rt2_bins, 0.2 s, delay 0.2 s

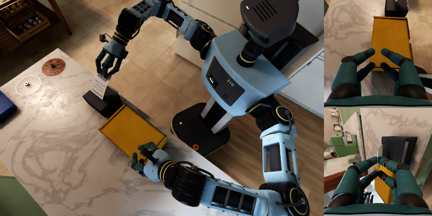R 556 -243 1073, 75 33 -57, -53 -23 -82, 0, tips 19 -6 130, 19 5 130, -19 5 130, -19 -6 131. L 562 118 1049, 30 -64 -71, -90 -43 0, 12, tips 18 14 131, 19 -14 131, -19 -14 131, -19 14 131. Base. Camera 562 226 1616, -23 -37 -90, -88 48 3

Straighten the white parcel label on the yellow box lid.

0 133 155 141 124 110 121 255 128 126 129 128 130 129 128 130 129 128 126 129 128 128 128 128 128 128 227 128 128 128 128 128 128 128 128 128 128 128 128 128 128 128
